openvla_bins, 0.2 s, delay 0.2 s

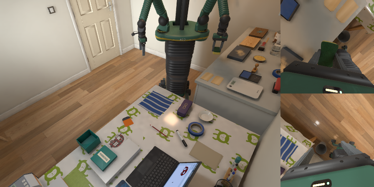R 19 -408 1590, 3 75 66, -22 -64 73, 110. L 682 -389 1466, 5 74 67, -97 -12 21, 49. Base. Camera 1026, -6 -74 -67

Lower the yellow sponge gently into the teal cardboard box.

127 128 129 128 128 128 254 126 128 128 128 128 128 109 131 91 130
